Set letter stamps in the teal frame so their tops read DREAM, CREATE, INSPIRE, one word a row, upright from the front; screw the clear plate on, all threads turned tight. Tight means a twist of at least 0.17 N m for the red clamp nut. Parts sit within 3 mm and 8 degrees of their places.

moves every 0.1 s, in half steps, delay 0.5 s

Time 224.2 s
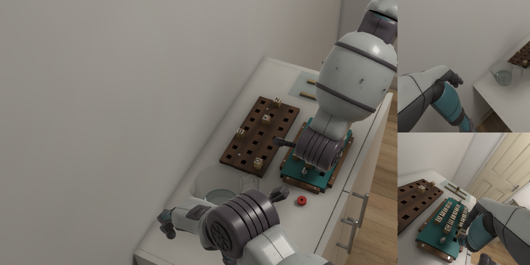C548 R559789471503600505550494587003t521541653i524575654m509555579e608664501 L486731382501600499577499436119t522514652i530370654m506370654e571709277

R500506500
R500508500499500502500
R500510500
R500510500e496500491
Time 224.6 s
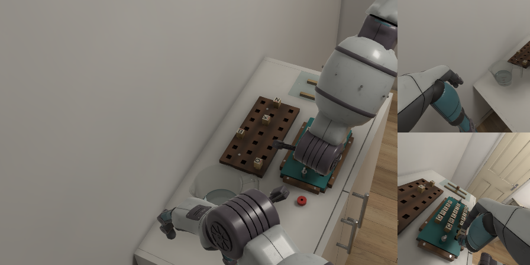C548 R558791470502600506551493586003t521541653i524575654m509555579e607662495 L486731382501600499577499436119t522514652i530370654m506370654e571710277

R500510500e496500488
R500510500e496502491
R500510500e495504492
R500510500e495502492
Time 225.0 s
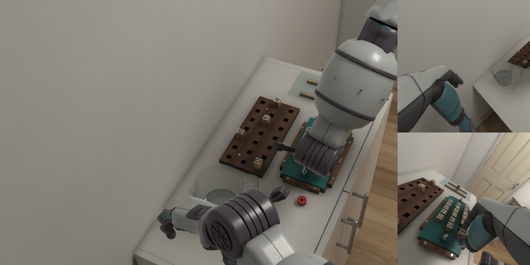C548 R558793470501600506551494586003t521541653i524575654m509555579e607661492 L486731382501600499577499436119t522514652i530370654m506370654e571709277

R500508500e495502492
R500506500
hold
hold
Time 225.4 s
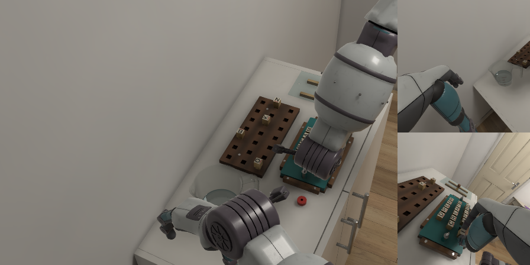C548 R558795470501600506551494586003t521542653i524575654m509555579e606662491 L486731382501600499577499436119t522514652i530370654m506370654e571709277

Rt502507498m500501499
Rt501503499i500497499
Rt499500500i500501500m500499500
Rt500499500m500499501
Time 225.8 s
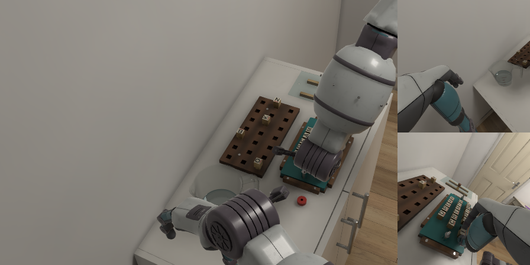C548 R558796470501600506551494586003t521542653i524575654m509555579e605662489 L486731382501600499577499436119t522514652i530370654m506370654e571709277

hold
Rt500499500i500501500
Rt500499500
Rt500499500i500501500
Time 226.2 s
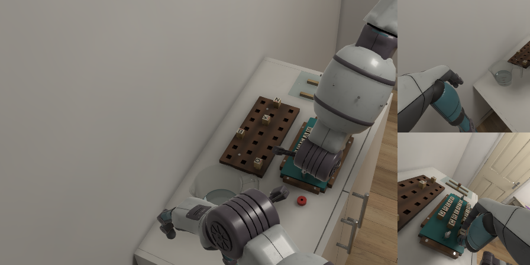C548 R558796470501600506551494586004t522541653i524576654m509556578e605662489 L486731382501600499577499436119t522514652i530370654m506370654e571709277

hold
R500494500t500498500i500501500m500499506
R500484500t500497500i499502500m500500507e506498509
R499470506m500501506e513500533
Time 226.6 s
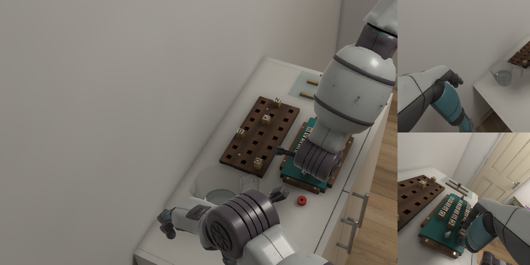C548 R558796470501600506551494586006t521540653i524577654m509555579e605662489 L486731382501600499577499436119t522514652i530370654m506370654e571709277

R495458520m500500503e517508561
R484462546m500500503e517526592
R473480575501498498500e513554618
R465496593m500500503e510578630
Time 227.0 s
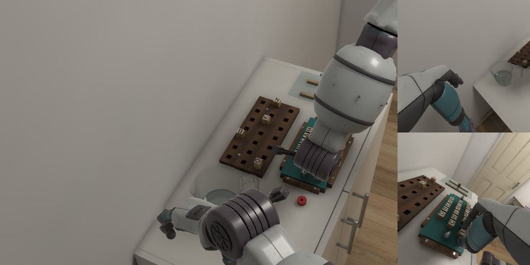C548 R558795470501600506551494586008t521538653i524579654m509554583e605662490 L486731382501600499577499436119t522514652i530370654m506370654e571709277

R462502598500498500500m499500503e514590628
R463504599500498500500e521572601
R463502599m500500503
R463500597502496501500
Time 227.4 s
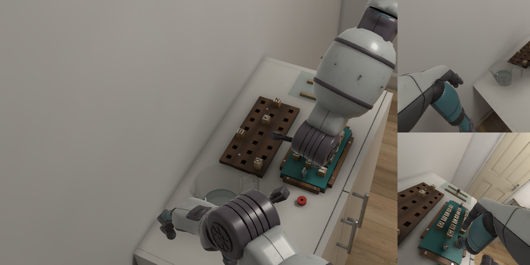C548 R556788477501600506551494586010t521536653i523580654m509554588e609663502 L486731382501600500577499436119t522514652i530370654m506370654e571710277

R463500597e520532547
R464502598e520544552
R463504599500498500500
R465504596500496500500
